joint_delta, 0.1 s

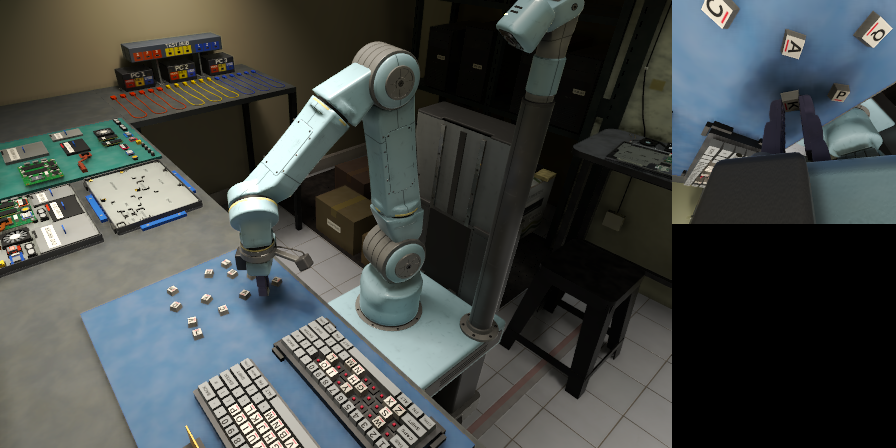R joints 13 3 1 132 -14 54 14, 368 -62 900, -1 0 -100, -64 -77 0, 15. Torso joints 376. Camera 672 555 1508, -52 -65 -56, -79 62 1

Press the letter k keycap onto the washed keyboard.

R487476513483485549431496
